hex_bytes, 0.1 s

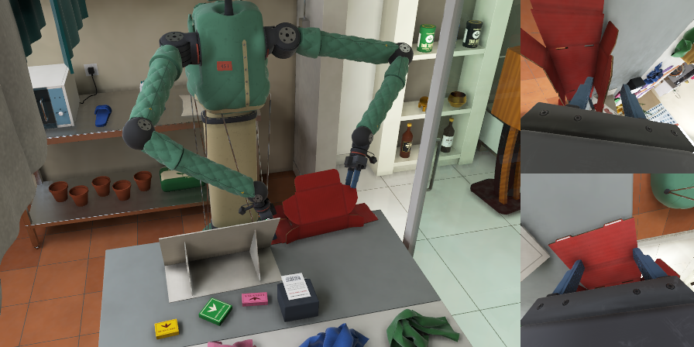R 18 1342 1614, 26 96 6, -24 0 97, 88. L 350 1189 1706, -27 75 -60, 25 -55 -80, 50. Base. Camera 2138, -1 55 84, 100 2 0

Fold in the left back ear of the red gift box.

8008008008008008002EE8048038548008008008B57FF800803
